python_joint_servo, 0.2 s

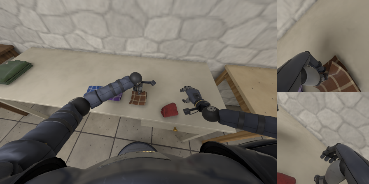R joints -12 85 -35 129 -32 -44 109, 439 -344 918, 47 0 -88, 88 1 47, 49, tips 15 15 125, 21 79 126, 4 79 126, -13 79 121, -28 82 110. L joints 52 8 -71 82 33 -80 51, 529 -51 862, -22 6 -97, -94 25 23, 0, tips 14 -40 125, 22 -51 126, 4 -51 125, -12 -47 122, -28 -49 109. Torso joints 753. Base. Head -5 55. Camera 122 -6 1454, 57 -5 -82, -9 -100 0
right.servo_j([-0.202, 1.475, -0.612, 2.247, -0.561, -0.771, 1.898])
right.gripper.move(0.049)
right.move_thumb(0.015, 0.015, 0.125)
right.move_index(0.021, 0.079, 0.126)
right.move_middle(0.004, 0.079, 0.126)
right.move_ring(-0.013, 0.079, 0.121)
right.move_little(-0.028, 0.082, 0.110)
left.servo_j([0.916, 0.145, -1.235, 1.438, 0.572, -1.405, 0.891])
left.gripper.move(0.000)
left.move_thumb(0.014, -0.040, 0.125)
left.move_index(0.022, -0.051, 0.126)
left.move_middle(0.004, -0.051, 0.125)
left.move_ring(-0.012, -0.047, 0.122)
left.move_little(-0.028, -0.049, 0.109)
torso.move(0.753)
base.move(0.000, 0.000, 0.000)
head.move(-0.087, 0.959)

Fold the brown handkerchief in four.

right.servo_j([-0.202, 1.475, -0.612, 2.249, -0.561, -0.773, 1.898])
right.move_index(0.021, 0.078, 0.126)
left.servo_j([0.893, 0.144, -1.248, 1.409, 0.516, -1.328, 0.899])
left.move_thumb(0.017, -0.055, 0.120)
left.move_index(0.021, -0.042, 0.123)
left.move_middle(0.004, -0.047, 0.124)
left.move_little(-0.028, -0.050, 0.109)
